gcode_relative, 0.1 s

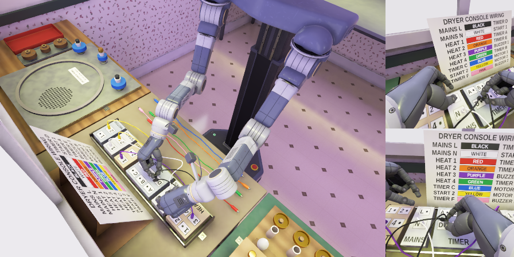R 628 55 85, 15 54 -83, 96 -27 -1, 1, tips 15 35 124, 16 57 126, 7 45 64, -10 43 57, -22 41 51. L 672 158 124, -7 -55 -83, -100 10 2, 7, tips 15 -31 124, 18 -60 127, 7 -44 72, -10 -41 64, -21 -40 57. Base. Camera 883 437 920, -47 -41 -78, -71 70 7

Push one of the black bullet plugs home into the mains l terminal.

T1 G91 G1 X0.8 Y-0.4 Z4.1 A0.0 B0.0 C0.0 S0.0
T2 G91 G1 X-13.5 Y8.6 Z7.0 A3.6 B-0.8 C0.5 S13.2
T2 M100 (thumb) 0.5 -1.6 0.2
T2 M100 (ring) 0.1 -0.1 1.0
